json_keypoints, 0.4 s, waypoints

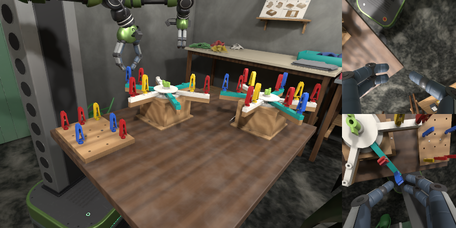R 262 56 169, 2 -14 -99, -36 -93 12, 22, tips 0 -19 144, 12 23 146, -12 17 145. L 303 441 206, 0 0 -100, -47 88 0, 37, tips 0 28 130, 12 -27 131, -12 -26 131. Base. Camera 770 -590 354, -40 82 -42, 89 46 5
{"right": {"points": [260.2, 72.4, 288.0, 269.9, 75.7, 166.6, 254.8, 36.6, 171.7], "thumb": [0.0, -19.5, 144.2], "index": [11.5, 23.0, 146.5], "middle": [-11.5, 16.7, 145.2]}, "left": {"points": [303.2, 440.9, 326.0, 289.6, 466.3, 206.0, 316.4, 415.5, 206.0], "thumb": [0.0, 27.9, 129.6], "index": [11.5, -26.9, 130.9], "middle": [-11.5, -26.5, 130.9]}, "base": [0.0, 0.0, 0.000]}

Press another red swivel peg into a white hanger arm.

{"right": {"points": [246.8, 20.7, 312.5, 254.3, 30.3, 191.0, 249.0, -13.8, 195.4], "thumb": [0.0, -21.6, 145.6], "index": [11.5, 20.9, 146.5], "middle": [-11.5, 19.7, 146.0]}, "left": {"points": [303.2, 441.0, 325.7, 289.6, 466.4, 205.8, 316.5, 415.4, 205.7], "thumb": [0.0, 27.7, 129.7], "index": [11.5, -27.2, 130.8], "middle": [-11.5, -26.5, 130.8]}, "base": [0.0, -0.1, 0.000]}
